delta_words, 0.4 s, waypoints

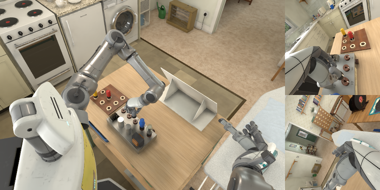R 304 512 317, -16 10 98, 89 44 10, 104, tips 9 -10 133, 25 112 135, 7 113 135, -11 113 131. L -40 953 673, 0 100 0, 98 0 -19, 20, tips 16 -34 134, 27 -70 135, 6 -70 135, -11 -47 60. Camera 1116, 1 76 64, 100 -1 0

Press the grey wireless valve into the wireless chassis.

R right 0 L right 6 down 21 near 7 cw 3 close 14t501473490i496515495m500515493r500501500
